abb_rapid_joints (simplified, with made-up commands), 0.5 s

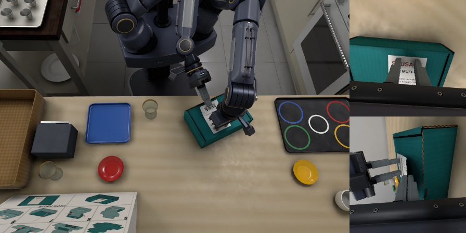R joints 88 -80 107 125 163 29 -15, 499 12 92, 89 13 -43, -42 -6 -90, 0. L joints -23 57 -4 54 -16 76 34, 595 27 83, -1 0 -100, 14 -99 0, 26. Torso joints 481. Base. Camera 834 -274 875, -37 17 -91, 32 94 5
T_ROB_R: MoveAbsJ [88.0,-80.0,107.4,125.1,162.6,28.8,-15.4], v10, fine, tool0;
T_ROB_R: g_MoveTo 0.2;
T_ROB_L: MoveAbsJ [-23.2,57.3,-3.8,54.4,-15.6,76.4,34.0], v10, fine, tool0;
T_ROB_L: g_MoveTo 25.5;
Set_torso [480.7];
Set_base [0.0,0.0,0.0];

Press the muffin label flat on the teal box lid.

T_ROB_R: MoveAbsJ [88.1,-80.4,107.3,125.2,163.1,29.4,-15.3], v10, fine, tool0;
T_ROB_R: g_MoveTo 16.2;
T_ROB_L: MoveAbsJ [-23.0,57.4,-3.8,54.5,-15.6,76.1,33.9], v10, fine, tool0;
Set_base [0.2,0.0,0.0];
